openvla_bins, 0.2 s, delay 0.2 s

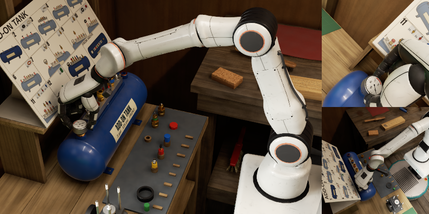R -261 56 1569, 0 78 63, -100 -5 6, 24, tips 20 35 176, 21 97 177, 9 64 90, -14 60 80, -31 59 72. Base. Camera 1263, 1 -78 -63

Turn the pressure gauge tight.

128 128 128 127 152 147 17 128 128 128 128 128 128 128 128 128 128 128 128 128 128 128 128 128 128
